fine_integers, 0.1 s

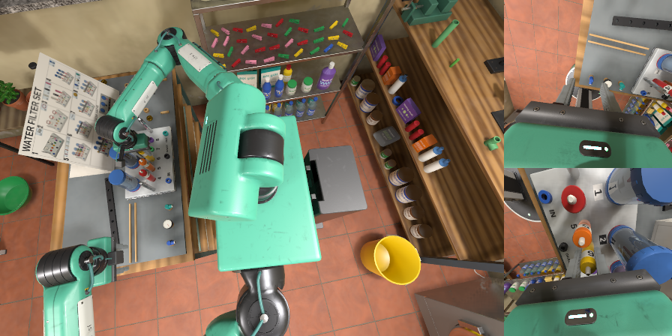R 476 -265 1011, 0 -1 -100, 100 8 -1, 25. L 465 119 1130, 0 0 -100, 11 -99 0, 50. Base. Camera 73 113 1836, -2 -31 -95, -99 10 -1
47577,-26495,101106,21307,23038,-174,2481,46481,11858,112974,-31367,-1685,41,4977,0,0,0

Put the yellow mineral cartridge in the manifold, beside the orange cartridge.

47600,-26461,100126,21313,23057,-161,1163,46515,11824,112973,-31374,-1683,52,4977,1,4,5
